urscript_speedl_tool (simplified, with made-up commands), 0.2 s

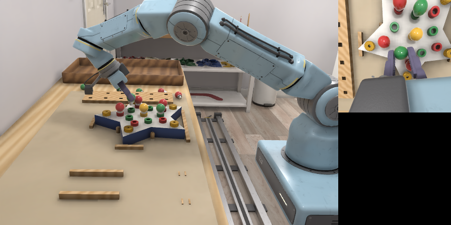R -114 324 911, 56 82 4, 28 -14 -95, 25. Base. Camera 1181, 1 38 92, 100 -3 0

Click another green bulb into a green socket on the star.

speedl(in_tool([0.001, 0.002, 0.001, 0.01, 0.03, -0.01]), a=5)
rq_move(255)
set_base([0.000, 0.000, 0.00])
